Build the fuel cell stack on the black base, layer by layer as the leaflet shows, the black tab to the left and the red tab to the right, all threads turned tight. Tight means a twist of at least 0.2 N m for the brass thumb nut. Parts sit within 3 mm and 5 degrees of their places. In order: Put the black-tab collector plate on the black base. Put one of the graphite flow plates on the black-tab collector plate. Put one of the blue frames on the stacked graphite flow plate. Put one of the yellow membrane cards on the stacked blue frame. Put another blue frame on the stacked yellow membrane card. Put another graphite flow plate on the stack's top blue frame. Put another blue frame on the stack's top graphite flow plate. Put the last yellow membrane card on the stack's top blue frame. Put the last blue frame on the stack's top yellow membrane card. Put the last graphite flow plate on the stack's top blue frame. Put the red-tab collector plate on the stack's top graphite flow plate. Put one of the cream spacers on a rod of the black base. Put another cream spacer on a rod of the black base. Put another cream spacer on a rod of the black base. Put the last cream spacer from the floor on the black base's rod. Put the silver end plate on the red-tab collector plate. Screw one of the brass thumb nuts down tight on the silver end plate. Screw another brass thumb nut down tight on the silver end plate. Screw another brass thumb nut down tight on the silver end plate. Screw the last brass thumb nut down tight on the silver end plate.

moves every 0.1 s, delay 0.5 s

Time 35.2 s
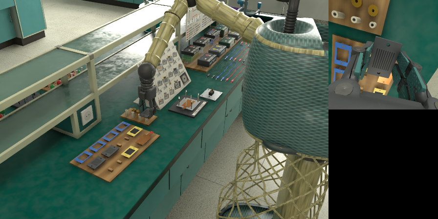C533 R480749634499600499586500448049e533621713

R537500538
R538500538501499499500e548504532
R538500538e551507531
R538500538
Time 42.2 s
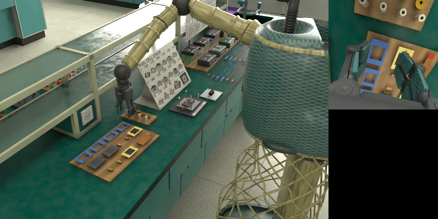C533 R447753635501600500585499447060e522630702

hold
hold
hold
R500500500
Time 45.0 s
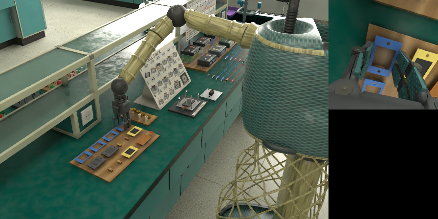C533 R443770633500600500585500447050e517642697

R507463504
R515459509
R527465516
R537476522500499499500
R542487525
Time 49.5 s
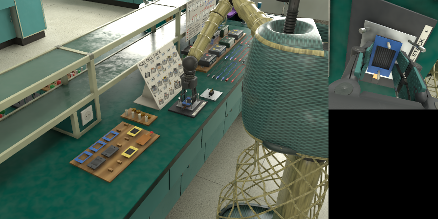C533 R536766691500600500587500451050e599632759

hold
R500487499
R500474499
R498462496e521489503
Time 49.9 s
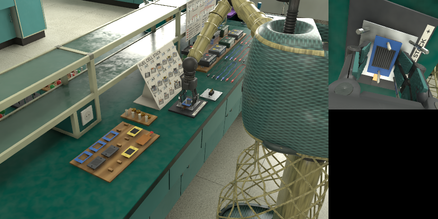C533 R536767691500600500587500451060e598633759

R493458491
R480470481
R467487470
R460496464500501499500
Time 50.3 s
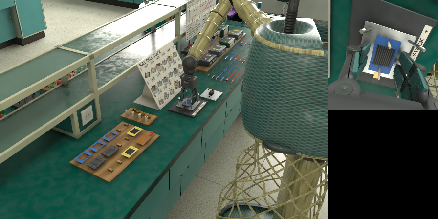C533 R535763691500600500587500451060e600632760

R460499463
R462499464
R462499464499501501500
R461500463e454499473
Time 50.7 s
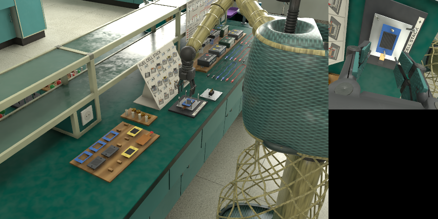C533 R530749685500600500587500451060e602625758

R460500463e456502472
R461500464500501501500
R462499464
R462499464
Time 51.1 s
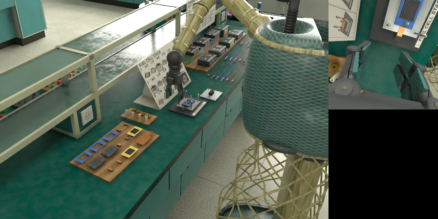C533 R512748669501600500586499450060e574618746

R461500464499501501500
R461501464
R461501465
R462504465
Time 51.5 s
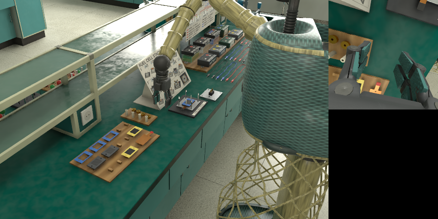C533 R495748653501600501586500448060e554618732

R463508466500501501500
R468520471
R475529478
R486531488
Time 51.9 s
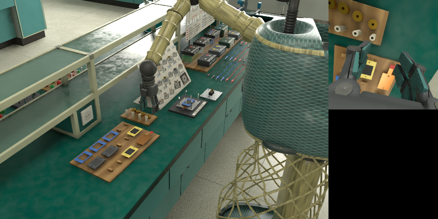C533 R478749637501600500585499448060e538619718

R496525497
R501514500
hold
hold
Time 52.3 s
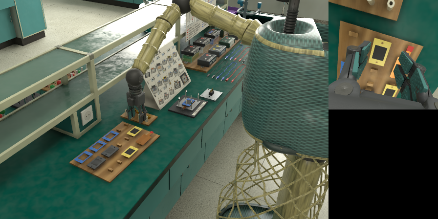C533 R463755624501600500585499447060e524626703

R500507501
R499514501
R500515500
R500511500
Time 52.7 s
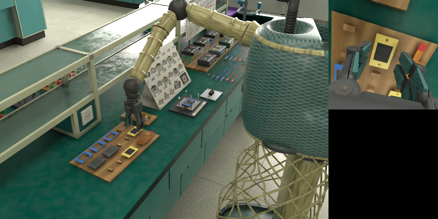C533 R461764622500600500585500447060e519633698

R500506499
R500503499
hold
hold
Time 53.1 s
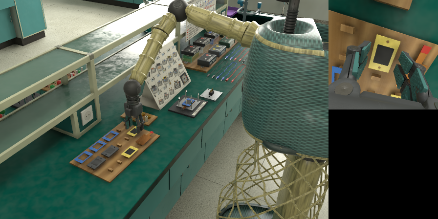C533 R461768622500600500585500447060e519635698

R501500500500500500485
hold
hold
hold
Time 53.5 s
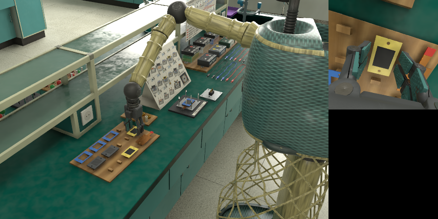C533 R461770622500600500585500447060e518637697

hold
hold
R500487499
R501473500
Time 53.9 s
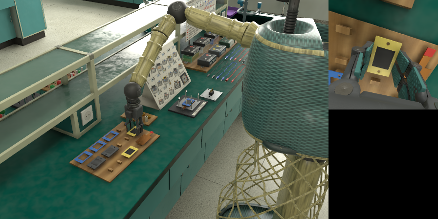C533 R461770622500600500585500447049e518637697

R507461506
R515458514
R525466523
R533478530500499499500
R538489534
R539495536
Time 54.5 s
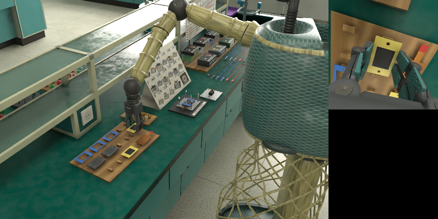C533 R461762622500600500585500447049e519634698

R540499536500499499500
R540500536
R540501536
R539500536501499499500
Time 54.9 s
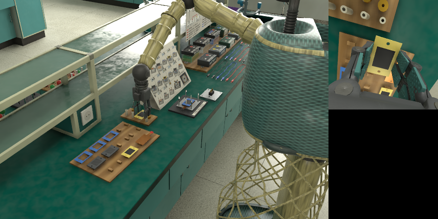C533 R473749633499600500585501448049e530622710

R540501536
R540501536
R540500536e547505532
R540500536501499499500
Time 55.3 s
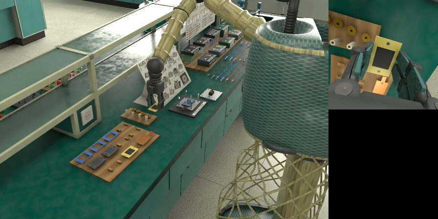C533 R490749649499600499586500448049e545618725

R540501536
R540501536
R539502536500499499500
R537504534
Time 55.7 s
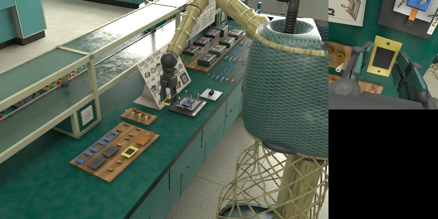C533 R508749665499600499586500449049e564617740

R528509524
R516513514e521514508
R506510506
R502503501501500499500
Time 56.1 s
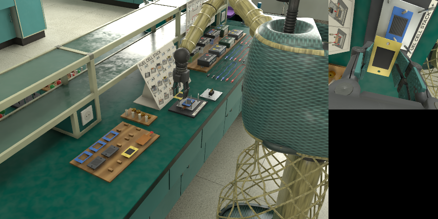C533 R525749681499600499587500450049e588621753

hold
hold
R500505500
R500509500
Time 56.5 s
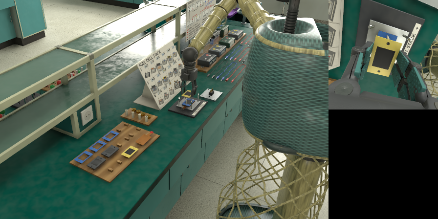C533 R535753691500600499587500451049e607628760

R500510500
R500509500
R500509499
R500509499
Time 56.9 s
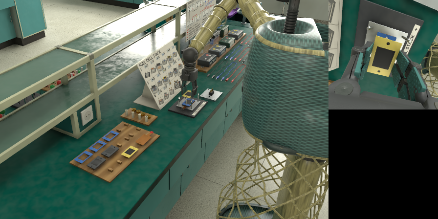C533 R536753691500600500587500451049e608629760

R500511500
R500513500
R500514499
R500513499
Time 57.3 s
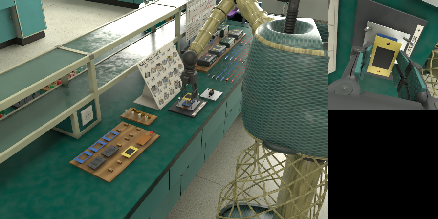C533 R536758691501600500587499451049e605630760

R500508500
R500502500500500500511
R501500500
hold
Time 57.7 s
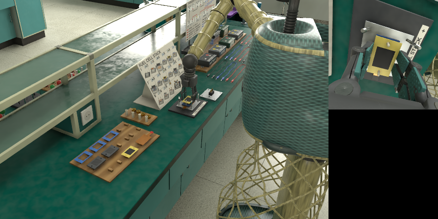C533 R536763691501600500587499451049e601631760

hold
hold
hold
hold
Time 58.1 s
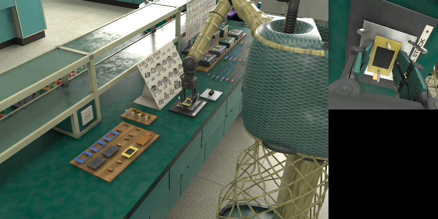C533 R536766691501600500587499451060e599632759

hold
R500500498
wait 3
R500486500
R499472499e518492503
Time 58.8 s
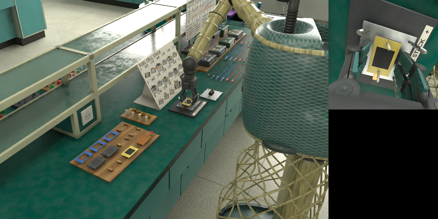C533 R536766691501600500587499451061e599632759

R495461495e515488500
R488459490
R474472480
R461488471
R455498467500501500500
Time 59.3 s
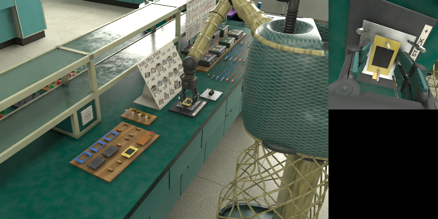C533 R536764691501600500587499451061e600631760

R455500466
R457499466
R456499466e449498472
R455500466500501501500e453501472
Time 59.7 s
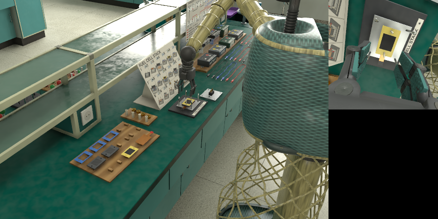C533 R530749686500600500587500451061e599624758

R456500466
R456500467
R456499467499501501500
R456500467
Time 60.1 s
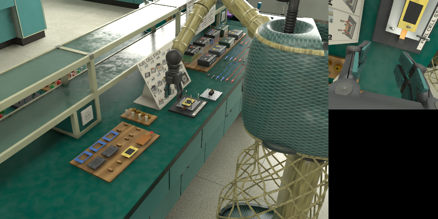C533 R511748672501600500587499450061e572618745

R456500467
R456500467
R456500467500501501500
R456499467
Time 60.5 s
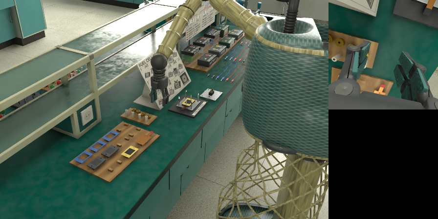C533 R491748657501600501586500449061e552618731

R457500467
R456500467500501501500
R456501467
R456504467
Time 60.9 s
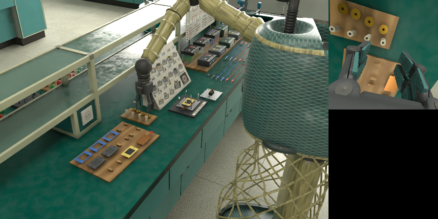C533 R472748643501600500586499448061e536621717

R458509468
R463520473500501501500
R470529478
R483531488
